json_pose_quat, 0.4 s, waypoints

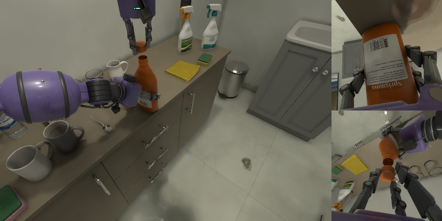R 725 37 1082, 31 3 -95, -9 100 0, 33. L 724 33 868, 64 -52 -56, 64 77 1, 94. Camera 193 -6 1318, 68 -5 -73, -7 -100 0
{"right": {"position": [0.725, 0.037, 1.082], "rotation": [0.157, -0.047, 0.987, 0.008], "gripper": 0.033}, "left": {"position": [0.724, 0.033, 0.868], "rotation": [0.440, 0.301, 0.832, -0.155], "gripper": 0.094}}

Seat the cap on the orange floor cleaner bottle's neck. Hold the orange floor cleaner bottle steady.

{"right": {"position": [0.719, 0.035, 1.076], "gripper": 0.000}, "left": {"gripper": 0.084}}
